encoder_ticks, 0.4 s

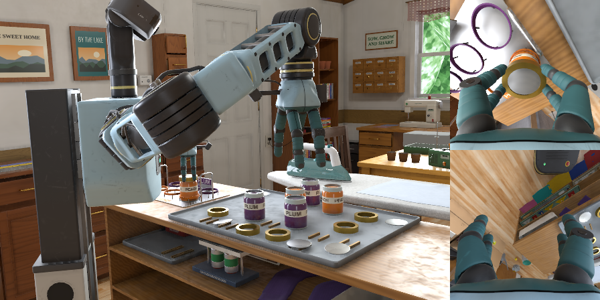R joints 129 76 -97 114 -68 113 132, 368 -329 315, 0 0 -100, 0 100 0, 112, tips 19 -66 131, 19 66 131, -19 66 131, -19 -66 131. L joints 96 120 -97 102 87 -88 66, 241 609 103, 0 0 -100, -11 -99 0, 49, tips 20 30 130, 19 -35 131, -19 -39 131, -19 36 131. Torso joints 702. Base. Camera 112 -1116 445, 15 98 -14, 99 -16 -4
3514,2914,939,3347,1274,3337,3550,112,19,-66,131,19,66,131,-19,66,131,-19,-66,131,3136,3412,942,3205,3034,1044,2797,49,20,30,130,19,-35,131,-19,-39,131,-19,36,131,702,0,0,2048

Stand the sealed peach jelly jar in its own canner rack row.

3514,2915,939,3348,1274,3338,3550,112,19,-66,131,19,66,131,-19,66,131,-19,-66,131,3135,3414,940,3209,3034,1047,2798,34,19,6,122,19,7,115,-19,4,117,-19,-5,116,702,0,0,2048
